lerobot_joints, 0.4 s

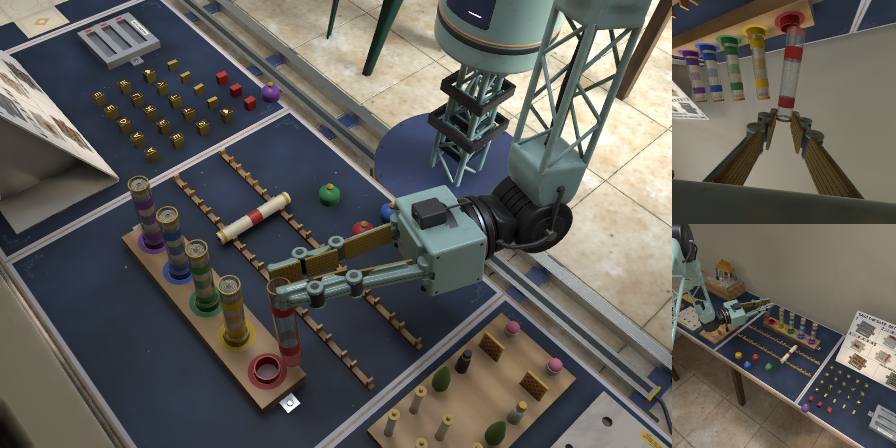R joints -40 67 100 -117 81 0, 930 370 202, 93 -37 -5, 37 90 22, 28. Torso joints 224. Base. Camera 1202 711 896, -43 -43 -79, -75 66 5
{"j1.pos": -40.2, "j2.pos": 66.8, "j3.pos": 99.6, "j4.pos": -116.6, "j5.pos": 80.9, "j6.pos": 0.5, "grip.pos": 16, "t1.pos": 223.8, "forward.pos": 0.0, "left.pos": 0.0, "turn_left.pos": 0.0}

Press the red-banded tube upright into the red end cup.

{"j1.pos": -35.6, "j2.pos": 67.8, "j3.pos": 103.1, "j4.pos": -135.4, "j5.pos": 83.1, "j6.pos": -5.9, "grip.pos": 11, "t1.pos": 223.8, "forward.pos": 0.1, "left.pos": 0.0, "turn_left.pos": 0.0}
